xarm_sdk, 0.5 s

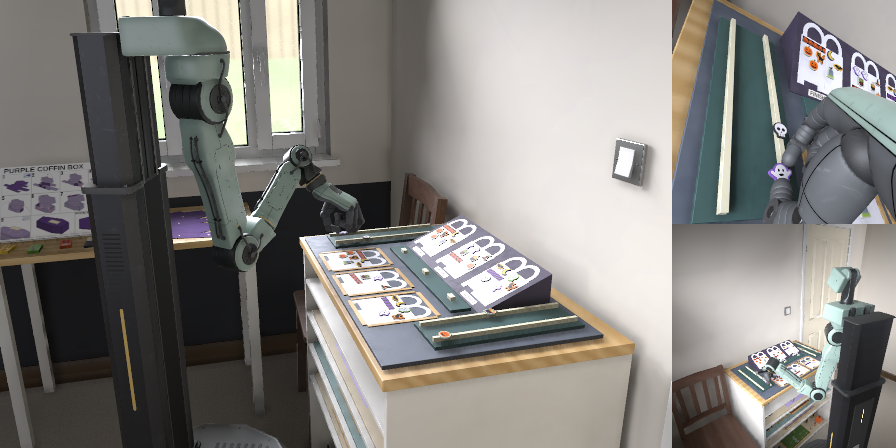R 387 308 41, 3 0 -100, 98 -19 3, 7, tips 22 37 129, 24 72 131, 8 53 83, -13 50 74. Base. Camera 495 -1429 619, -7 95 -30, 100 7 -2
arm.set_servo_cartesian([387.3, 308.3, 41.2, 178.6, -0.2, 79.3])
arm.set_gripper_position(49)
arm.move_thumb(21.9, 36.7, 128.8)
arm.move_index(23.9, 72.4, 130.6)
arm.move_middle(8.4, 52.6, 82.9)
arm.move_ring(-13.3, 49.5, 73.7)
base.move(0.0, 0.0, 0.0)

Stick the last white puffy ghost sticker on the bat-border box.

arm.set_servo_cartesian([431.4, 197.5, 41.6, 179.1, 0.3, 79.3])
arm.set_gripper_position(0)
arm.move_thumb(22.0, 39.2, 127.9)
arm.move_index(23.9, 70.0, 129.6)
arm.move_middle(8.4, 52.6, 82.0)
arm.move_ring(-13.2, 49.0, 73.8)
base.move(0.1, 0.0, 0.0)
